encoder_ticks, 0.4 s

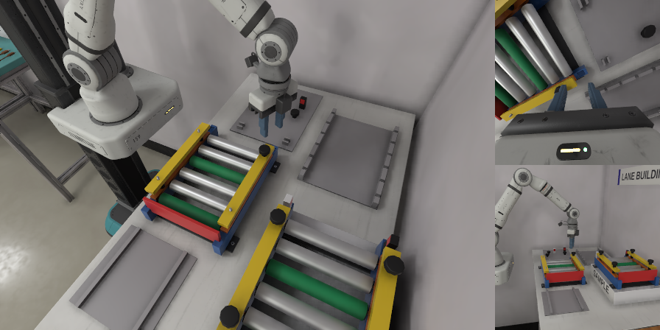R joints -10 26 103 0 51 30, 570 90 1006, -1 0 -100, 35 94 0, 41. Torso joints 522. Base. Camera 797 -386 1501, -34 53 -78, 86 51 -3
1934,2345,3222,2048,2629,2392,41,522,0,0,2048

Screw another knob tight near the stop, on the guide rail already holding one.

1807,2388,3197,2051,2608,2427,41,522,0,0,2048
